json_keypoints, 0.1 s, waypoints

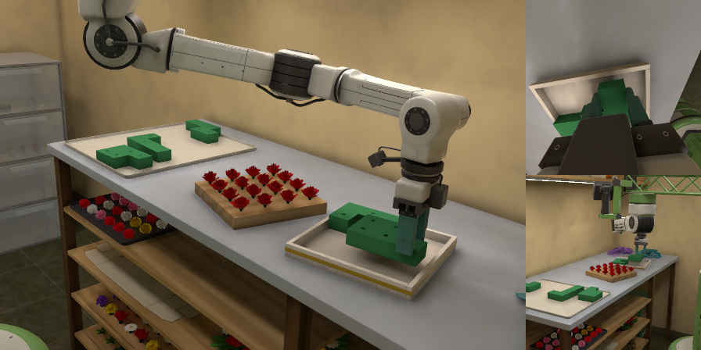R 563 -592 71, 0 0 -100, -98 -20 0, 44. Base. Camera -220 -1026 484, 65 68 -33, 73 -68 4
{"arm": {"points": [562.7, -592.3, 190.8, 594.6, -585.9, 70.9, 531.6, -599.1, 70.7]}, "base": [0.0, 0.0, 0.000]}

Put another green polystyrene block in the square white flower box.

{"arm": {"points": [564.6, -591.7, 185.4, 593.8, -585.4, 65.3, 534.1, -598.3, 65.6]}, "base": [0.1, -0.1, 0.000]}
